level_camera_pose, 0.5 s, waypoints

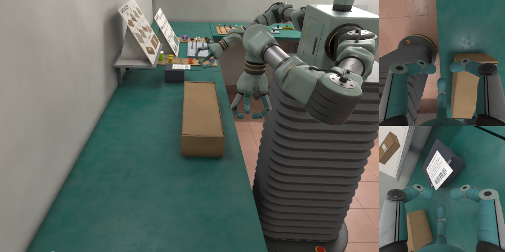R 63 532 1626, -81 57 -14, 56 82 9, 36, tips 0 -26 133, 22 13 132, -23 12 133. L 195 445 831, 0 100 0, -88 0 -47, 29, tips 0 26 133, 18 -10 132, -18 -11 131. Base. Camera 1436, 1 50 86, 100 -2 0
R516633657419557486556582509036t500500500i500500500m500500500 L549611458500600500412500453029t500500500i500500500m500500500 B500500500

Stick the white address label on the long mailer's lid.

R510640658419557486556582509036 L549611458500600500411500454030t500497500i502499500m497499501 B500500501
